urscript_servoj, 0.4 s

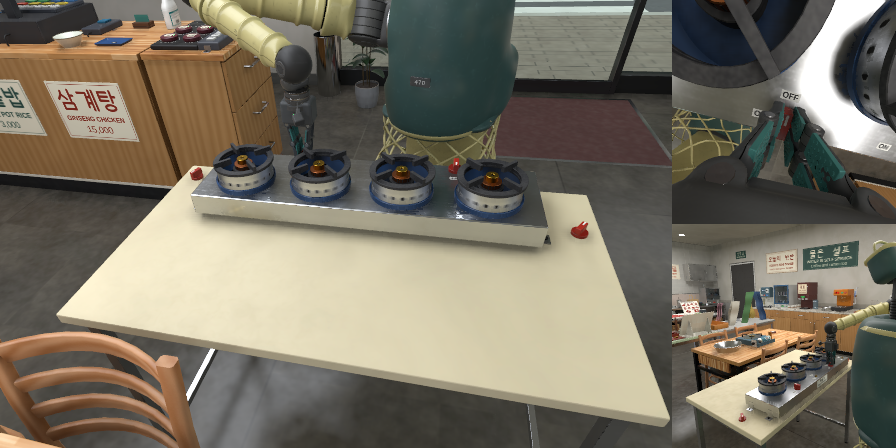R joints 119 55 60 132 -81 -76 57, 543 -200 103, -1 -2 -100, 26 -97 1, 12. Torso joints 522. Base. Camera 1388 394 665, -67 -40 -62, -47 88 -6
servoj([2.0802, 0.9516, 1.0447, 2.3021, -1.4155, -1.3252, 0.9897])
rq_move(227)
set_torso([0.522])
set_base([0.000, 0.000, 0.0000])

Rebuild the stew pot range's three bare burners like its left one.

servoj([2.0884, 0.9516, 1.0452, 2.3037, -1.4073, -1.3268, 0.9895])
rq_move(199)
set_base([0.000, 0.000, -0.0001])
